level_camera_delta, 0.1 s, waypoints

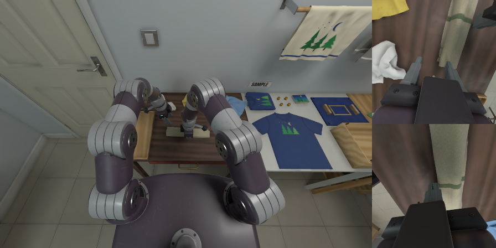R 16 799 420, 0 100 1, 2 -1 100, 1. L -105 756 520, 26 97 0, -2 0 -100, 56. Base. Head 0 57. Camera 1616, 0 84 54, 100 0 0

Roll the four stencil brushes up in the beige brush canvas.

R500511495500501500505 L500500500500500499500 B501500500 E505500
